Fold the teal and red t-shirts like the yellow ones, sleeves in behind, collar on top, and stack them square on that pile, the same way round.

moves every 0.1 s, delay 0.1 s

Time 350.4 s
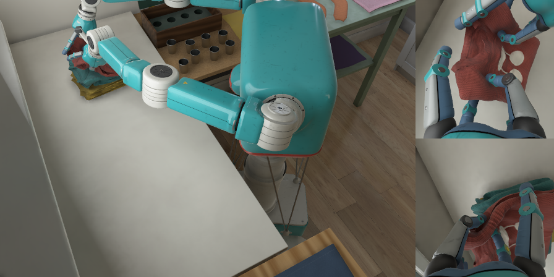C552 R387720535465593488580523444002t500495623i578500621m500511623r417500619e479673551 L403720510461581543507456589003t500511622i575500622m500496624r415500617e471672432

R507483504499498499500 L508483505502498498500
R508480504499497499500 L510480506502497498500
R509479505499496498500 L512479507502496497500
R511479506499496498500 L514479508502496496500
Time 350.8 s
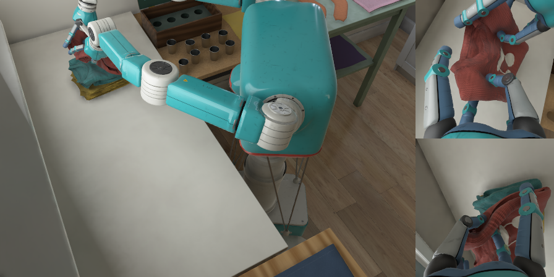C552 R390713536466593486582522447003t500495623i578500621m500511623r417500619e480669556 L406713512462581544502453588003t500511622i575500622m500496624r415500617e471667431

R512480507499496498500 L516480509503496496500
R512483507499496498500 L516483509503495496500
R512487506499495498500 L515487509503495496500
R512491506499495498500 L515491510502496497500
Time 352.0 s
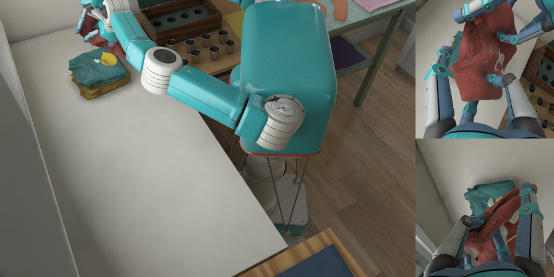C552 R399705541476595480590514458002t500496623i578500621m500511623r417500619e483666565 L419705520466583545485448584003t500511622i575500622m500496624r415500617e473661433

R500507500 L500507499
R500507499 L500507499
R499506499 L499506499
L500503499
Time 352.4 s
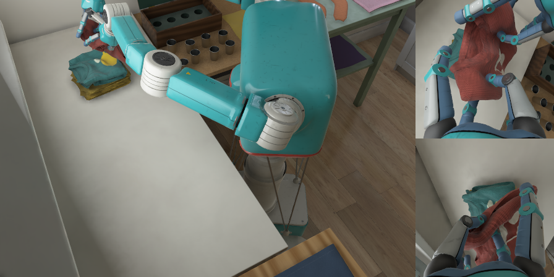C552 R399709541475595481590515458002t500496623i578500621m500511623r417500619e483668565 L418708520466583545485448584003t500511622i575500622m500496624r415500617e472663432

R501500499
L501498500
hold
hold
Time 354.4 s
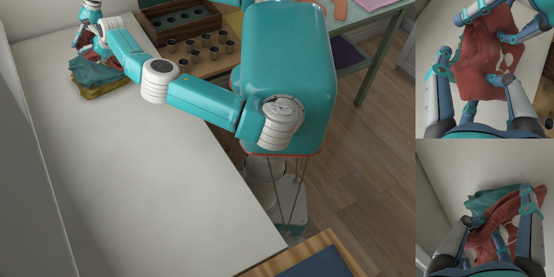C552 R393718538469594484585520451002t500495623i578500621m500511623r417500619e481673561 L411718515463582544497452588003t500511622i575500622m500496624r415500617e471669432

R495508496501503502500 L492508494498503503500
R494508496501503502500 L492508493498503503500
R494508496500502502500 L493508494498503503500
R495507495500502502500 L493507494498503503500
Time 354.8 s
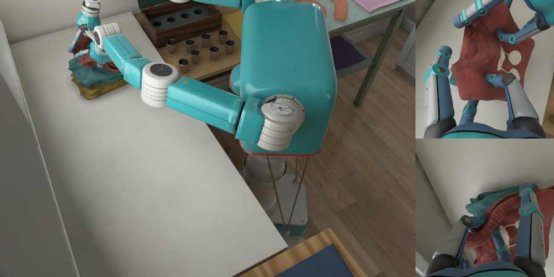C552 R390722536466593486583522448002t500495623i578500621m500511623r417500619e480675557 L407722513462582543504454589003t500511622i575500622m500496624r415500617e471672432

R495506496501503502500 L493506495498502502500
R496505496 L494505495499502502500
R497504497500502501500 L495504496499502502500
R497503497500502501500 L495504496
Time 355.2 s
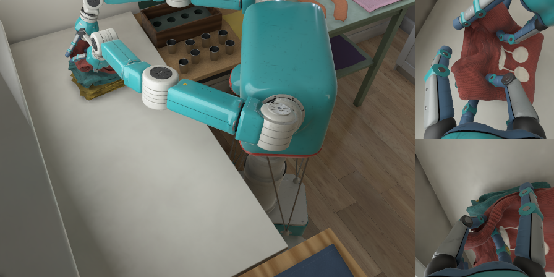C552 R388725535464593488580524445002t500495623i578500621m500511623r417500619e479677553 L403725511460581543508457590003t500511622i575500622m500496624r415500617e471674432

R498503498500502500500 L497504497499501501500
R498502498 L497503497499502501500
R498502498500501501500 L498502497499501501500
L500500499499500501500
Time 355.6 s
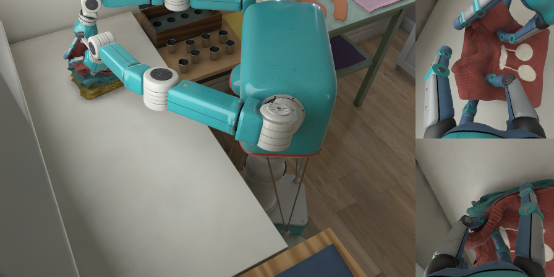C552 R386727534464593489579524444002t500495623i578500621m500511623r417500619e478678550 L402727510460581543510458590003t500511622i575500622m500496624r415500617e471676433

hold
hold
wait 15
R501499500 L501499500
R502500500 L502500500
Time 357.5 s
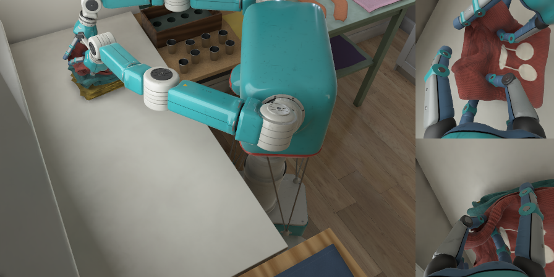C552 R386727534463592489579525443002t500495623i578500621m500511623r417500619e478678550 L402727510460581542510458590003t500511622i575500622m500496624r415500617e471676433

R502501501 L502501500
R501501502 L502501499
R501501501 L503501499
R502501501 L502500499
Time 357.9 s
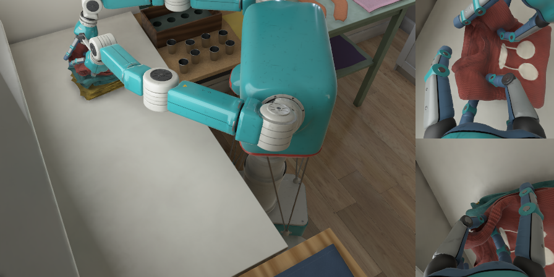C552 R387729535463592489579525443002t500495623i578500621m500511623r417500619e478679551 L402729509460581542510458590003t500511622i575500622m500496624r415500617e471676432

hold
hold
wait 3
L502498501
hold
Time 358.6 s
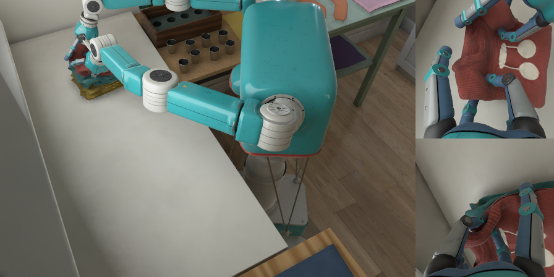C552 R387729535463592489579525443002t500495623i578500621m500511623r417500619e479679552 L402729509460581542510458590003t500511622i575500622m500496624r415500617e471676432

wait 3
Rt500519485i502500499m500471478r497500498 Lt500481488i502500499m500529474
Rt500500495i508500495m500490492r496500497 L502498499t500498496i510500495m500508490r495500496
Rt500480500i513500491m500516500r492500494 Lt500518501i515500491m500478499
R500498501t500471501i512500492m500526501r487500490 Lt500521501i512500493m500470499r490500492
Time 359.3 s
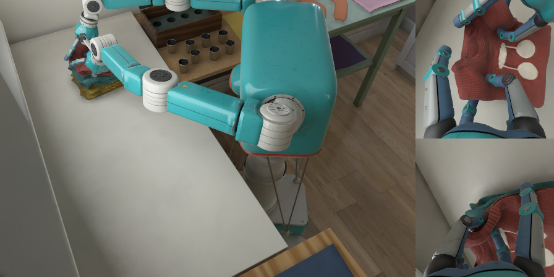C552 R387729535463592489579525443004t500493622i582500619m500510621r416500618e479679552 L403729509460581542511458590004t500512621i580500620m500495622r413500616e470676431

R500498501501500501500t500471501i511500492m500531502 L501498499t500526502i511500492m500464501
R501498500t500482500i508500494m500519501 L501497498t500514501i509500494m500478501r493500495
R501499501t500494499m500508500r497500497 L502497498t500506500i507500494m500491500
R501499502500500501500t500499500m500501500r498500498 Li505500496
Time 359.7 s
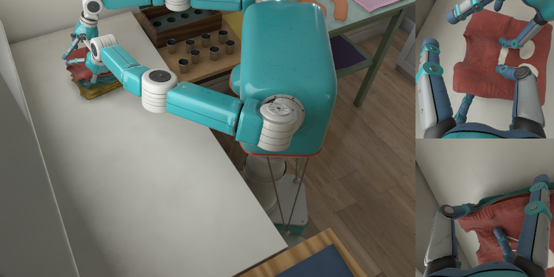C552 R387729535463592490578526444060t500463623i595500610m500537623r405500610e479679552 L403728509460581542510458590061t500537623i593500611m500464623r404500609e470675430

R501498501e502497505 L501498498t500499500
R501498502500500501500 L501497498
L502497497
R501499501501501501500 L503498498
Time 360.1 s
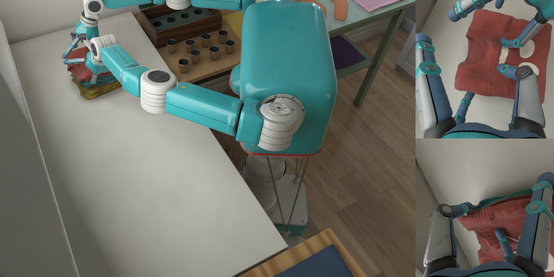C552 R387729536461592490578527444060t500463623i596500609m500537623r404500609e479678554 L403728508460581542510458590060t500537623i597500608m500463623r405500610e469675429

R500498502 L502497498
R500498503 L502497497
R501497502500500501500 L502497497
R501498502 L502497497
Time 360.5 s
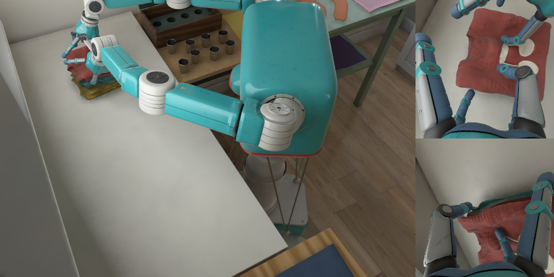C552 R386729537461592491577528443060t500463623i596500609m500537623r404500608e479678555 L404727507460581542510458590060t500536623i597500608m500463623r405500610e469674427

R501498504501500501500 L503497497
R501498503 L503497496
R502497503 L503495496
R502495503500501501500 L504494497499501499500
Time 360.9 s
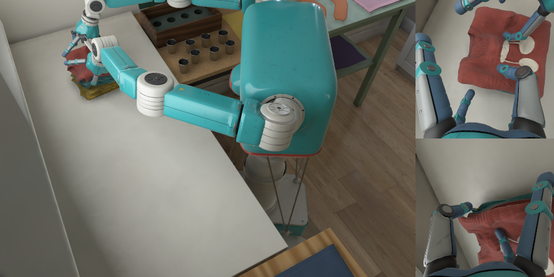C552 R386729538460591492577529444060t500463623i596500609m500537623r404500608e480678557 L405727506460581542510458590060t500536623i597500608m500463623r405500610e468672424

R502492502 L504492496
R502489502500501500500 L505490495499500499500
R503486502 L506488494499500499500
R503485502500502500500 L507486495499500498500
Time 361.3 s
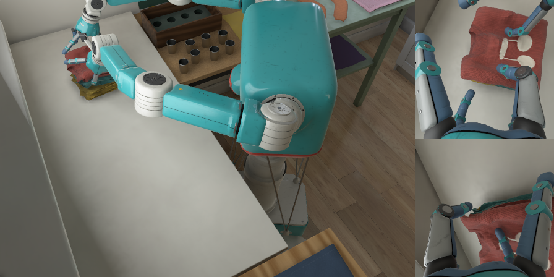C552 R387725540459591493576530442060t500463623i596500609m500537623r404500608e480676559 L406724504461583541510460591060t500536623i597500608m500463623r405500610e467669421

R504485502500502500500 L508485495498500498500
R505484502500502499500 L508486494498500498500
R506483503499503499500 L507485494498500498500
R507483502499503499500 L508484495497500498500
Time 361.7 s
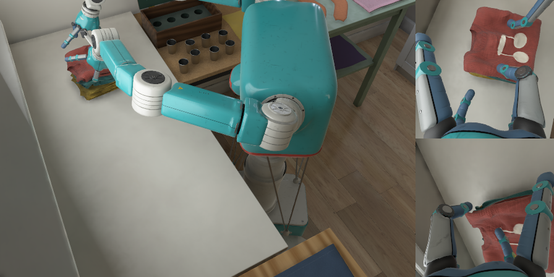C552 R388719541460591494574529440060t500463623i596500609m500537623r404500608e481672561 L409718501464585539509462592060t500536623i597500608m500463623r405500610e467665419

R508482503499503499500 L508483495497500497500
R509481503499503498500 L509482495498500497500
R510482502499503498500 L509483495498500498500
R510482502 L509483495498500498500
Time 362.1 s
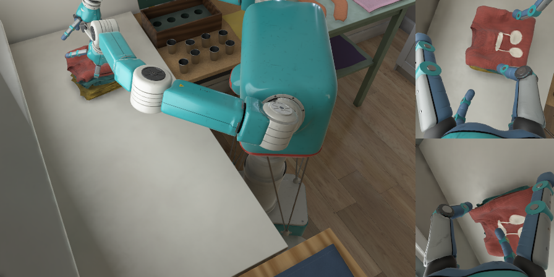C552 R392712542461592494572526436060t500463623i596500609m500537623r404500608e483668565 L412711499467587535508465593060t500536623i597500608m500463623r405500610e467660417

R510482503500502499500 L508483496498500498500
R509483503499503499500e504487506 L508484496498500498500
R508485502499502499500e503489505 L507485495
R508486502500502499500 L507487496499500499500
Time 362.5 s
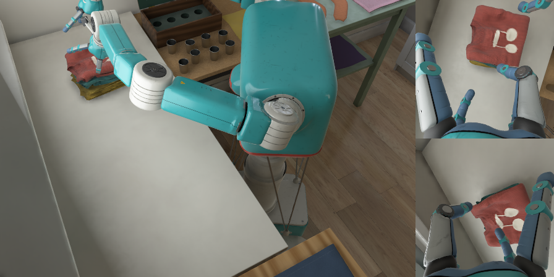C552 R395705543462593495570525433060t500463623i596500609m500537623r404500608e485664568 L415705497469589533507468594060t500536623i597500608m500463623r405500610e468655416

R506491501 L505492498499500499500
L502496500
hold
hold
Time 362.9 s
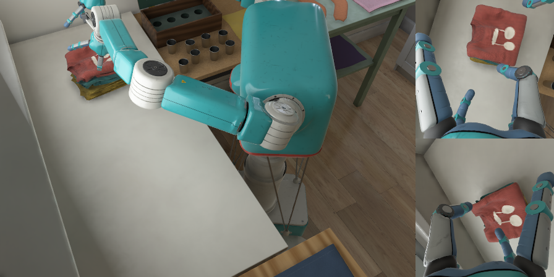C552 R397702543463593495569524432060t500463623i596500609m500537623r404500608e486663569 L417702496470590532507469595060t500536623i597500608m500463623r405500610e468654415

R501498499498502500500t500504500m500496500 L504497497499500500500
R501498498497506500500t500512500m500489500 L507496495
R501499498496508499500m500489500 L508496493499501500500
R502499497496508499500t500512500m500489500 L509496491498501499500
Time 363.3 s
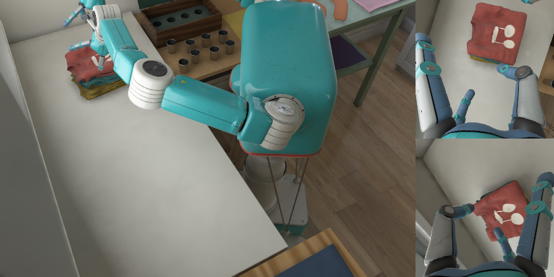C552 R397702543463593494564521426044t500472623i596500609m500530623r404500608e485663569 L419701494470590531507470595060t500536623i597500608m500463623r405500610e468653413

R502499498495509500500t500512500m500488500 L510496491498501499500
R502498498495509500500t500512500m500489500 L511496491498501499500
R501498497495510499500t500512500m500488500 L512496489498501499500
R501499496495511499500t500505500m500489500 L512496488498501500500
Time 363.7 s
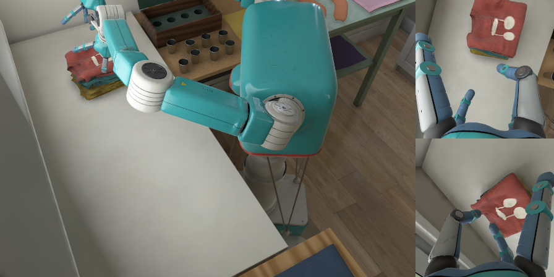C552 R397702542463593493553514417019t500486623i596500609m500518623r404500608e485663569 L423700489472592528508473596060t500536623i597500608m500463623r405500610e468650408

R501499496494512499500t500505500m500495500 L513496487497501500500
R501499497493512499500m500495500 L514496487497501499500
R501499496493512499500t500506497m500493496r501500501 L514496486497501499500
R501499494494513499500t500501500m500497500r499500500 L515497485497502499500
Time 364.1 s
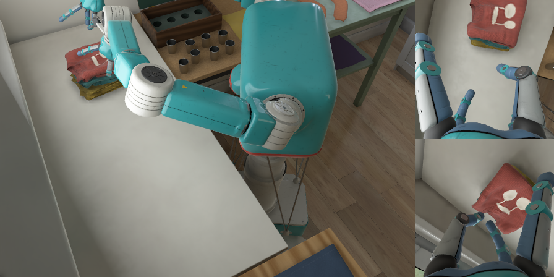C552 R397703540463593490537505407006t500491623i596500609m500510623r404500608e485664569 L428699483473593525510477597060t500536623i597500608m500463623r405500610e469647402

R501499494493514499500t500504498m500493497r501500501 L516497484497502499500
R500499494493514499500t500507497i497500503m500490495r504500504 L517497484497501499500
R500499495493514499500t500499501i500500499m500501501r501500500 L518497483497501499500
R500499494493515499500m500504502r499500499 L518498482497502499500
